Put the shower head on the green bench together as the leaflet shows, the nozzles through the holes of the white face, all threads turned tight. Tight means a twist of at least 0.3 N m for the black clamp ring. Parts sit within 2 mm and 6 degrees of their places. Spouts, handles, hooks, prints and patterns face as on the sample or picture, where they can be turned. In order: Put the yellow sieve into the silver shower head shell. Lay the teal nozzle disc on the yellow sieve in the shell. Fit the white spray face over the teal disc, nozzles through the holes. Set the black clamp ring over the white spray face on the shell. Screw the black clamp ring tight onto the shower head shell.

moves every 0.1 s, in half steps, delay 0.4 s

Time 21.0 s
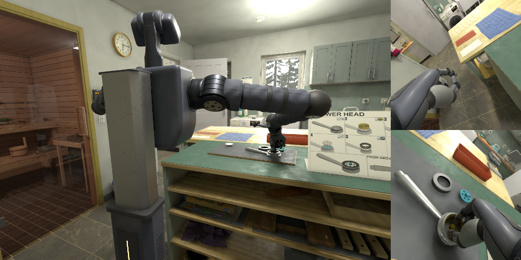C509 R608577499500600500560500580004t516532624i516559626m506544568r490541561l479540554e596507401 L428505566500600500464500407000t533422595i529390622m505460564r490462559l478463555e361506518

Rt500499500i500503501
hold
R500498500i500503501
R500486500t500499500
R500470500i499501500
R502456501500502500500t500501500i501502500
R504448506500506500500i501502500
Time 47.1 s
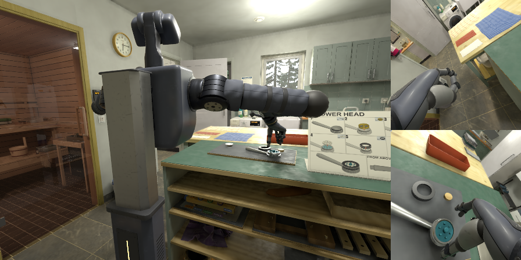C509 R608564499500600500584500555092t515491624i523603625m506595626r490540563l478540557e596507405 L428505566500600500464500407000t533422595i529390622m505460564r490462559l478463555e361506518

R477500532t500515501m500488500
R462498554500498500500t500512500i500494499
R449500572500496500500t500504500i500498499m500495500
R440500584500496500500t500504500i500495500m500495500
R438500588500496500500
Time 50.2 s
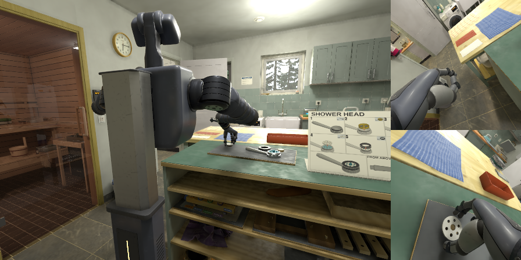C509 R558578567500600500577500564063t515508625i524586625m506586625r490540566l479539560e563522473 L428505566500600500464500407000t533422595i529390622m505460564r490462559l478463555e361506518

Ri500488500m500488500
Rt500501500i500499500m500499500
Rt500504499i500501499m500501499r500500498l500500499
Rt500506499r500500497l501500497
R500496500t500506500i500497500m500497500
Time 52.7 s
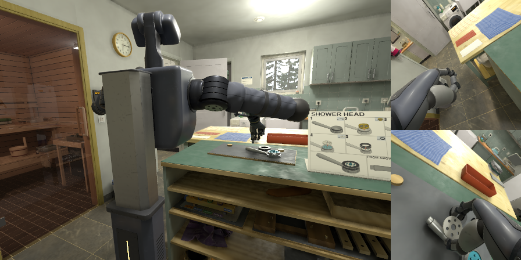C509 R591564522500600500561500579049t516514624i524579625m506579625r491541560l479540554e594513426 L428505566500600500464500407000t533422595i529390622m505460564r490462559l478463555e361506518

R536500452499492502500
R525500469499496502500
R512500485
hold
hold
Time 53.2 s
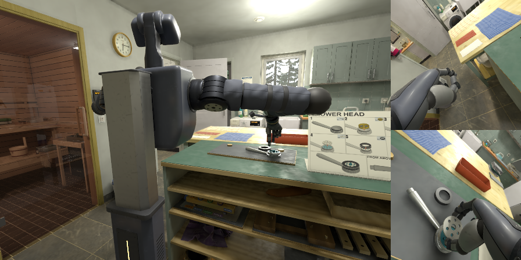C509 R606564502500600500552500585049t516514624i524579625m506579625r491541560l479540554e596505402 L428505566500600500464500407000t533422595i529390622m505460564r490462559l478463555e361506518

R500512500
R501524498
R500532500
R500532500500502500500t499506500r499501499
R500528500
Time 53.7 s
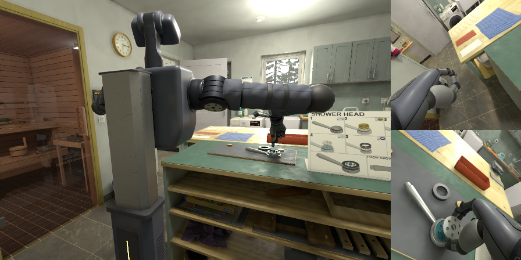C509 R608564499500600500551500586049t516514624i524579625m506579625r491541560l479540554e596503398 L428505566500600500464500407000t533422595i529390622m505460564r490462559l478463555e361506518

R500520500
hold
hold
Rt501505500i500498500
Rt500501500i500499500m500499500
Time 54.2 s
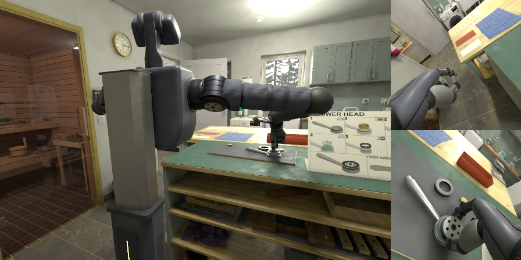C509 R608572499500600500552500585049t515514624i524579625m506579625r490542559l479540554e596505399 L428505566500600500464500407000t533422595i529390622m505460564r490462559l478463555e361506518

Rt500499500i500501500m500501500
Rt500498500i500502500m500502500
Rt500497500i500504500m500504500
R500502500
Rr500500501l500500501
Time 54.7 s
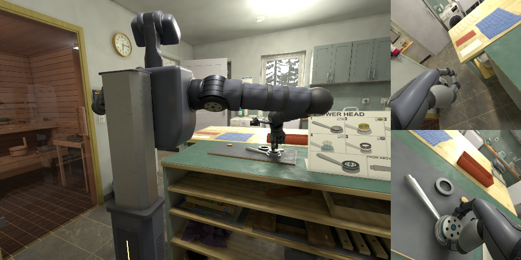C509 R608572499500600500552500585050t515513625i524579626m506579625r490542559l479540554e596505399 L428505566500600500464500407000t533422595i529390622m505460564r490462559l478463555e361506518

Rr500499503l500499502
Rr500498503l500499504
Rr500498503l501499504
Rt500501500r500499503
hold
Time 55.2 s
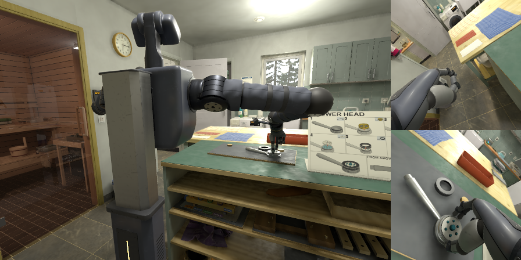C509 R608573499500600500552500585057t515510625i524583626m506583625r490541560l478540554e596505399 L428505566500600500464500407000t533422595i529390622m505460564r490462559l478463555e361506518

Rr500500502l500500501
R500496500t500496500i500505500m500505500r500501501 L503500499
R500482500t500487500i500513500m500513500r500501501 L515506495500502500500
R499466502t500487500i500513500m500513500 L530512490503506499500
R500464511 L551522483505510498500
R503470527 L571528478505512498500
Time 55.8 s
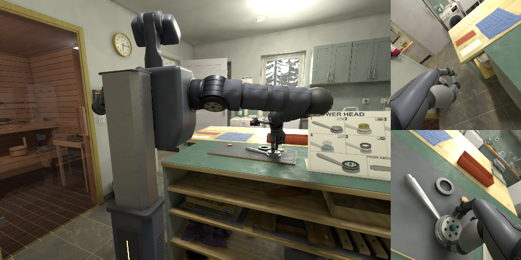C509 R608573499500600500552500585057t515511625i524583626m506583625r490539565l479539559e596505399 L428505566500600500464500407000t533422595i529390622m505460564r490462559l478463555e361506518

R504482557500502500500 L584534477505514498500
R504496583 L591536475505516498500
R504500600500502500500 L593538476505518498500
R505502605501504498500 L591538475504518495500
R503506593501504498500e487520594 L590536473504516495500
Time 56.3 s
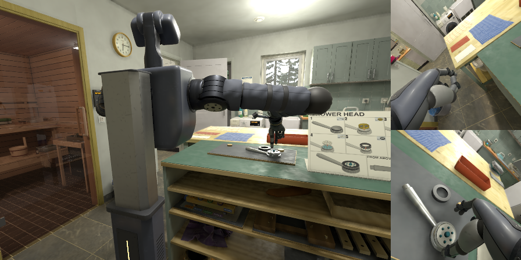C509 R608565503500600500552500585084t515497625i524597626m506597625r490540566l479539559e596505401 L441510562501600503457504410000t533422595i529390622m505460564r490462559l478463555e366509521

R502512574e486512576 L588536472506516496500
R501520552 L591536471506516496500
R502526533 L591536471506516496500
R502518516 L590536473506518496500
L590536473505518493500
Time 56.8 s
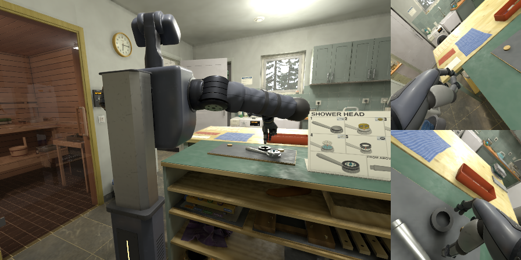C509 R609566529499600499554501584085t515497625i524597626m506597625r490540566l479539559e595512425 L467520556505600507443509418000t533422595i529390622m505460564r490462559l478463555e380516527

L590536473505516493500e558520501
L588536472504516495500
L583534474504516495500
L575532478504514495500
L558522484504510495500
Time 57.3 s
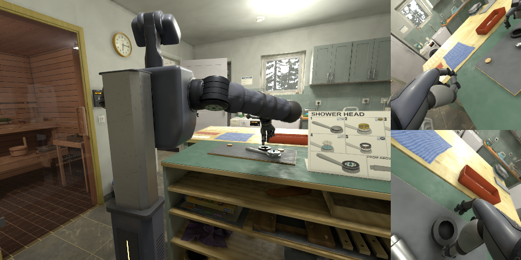C509 R609570535500600500555500584085t515497625i524597626m506597625r490540566l479539559e592515434 L492530549511599511432515429000t533422595i529390622m505460564r490462559l478463555e397523529

L538514489503506497500
L517506494501504498500
L503502497
hold
hold
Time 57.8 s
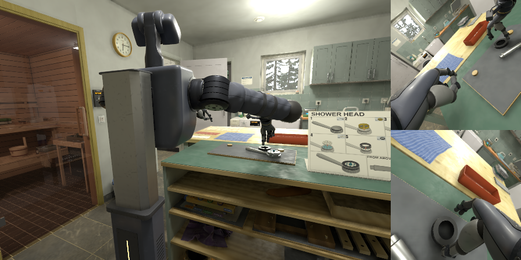C509 R609570535500600500554500584085t515497625i524597626m506597625r490540566l479539559e592514434 L512538543515598513424520438000t533422595i529390622m505460564r490462559l478463555e411528528

R500510500
R500520500
R497532501
R497536501
R500534500
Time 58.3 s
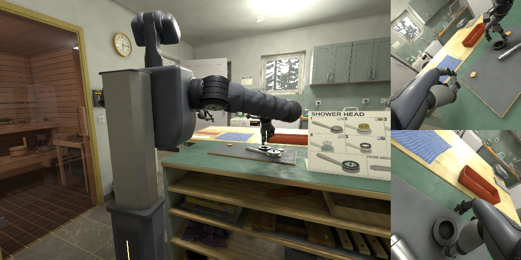C509 R609570535500600500555500584085t515497625i524597626m506597625r490540566l479539559e592514434 L513538543516598513423520439000t533422595i529390622m505460564r490462559l478463555e413528528

R500524500
R500512500
hold
hold
hold
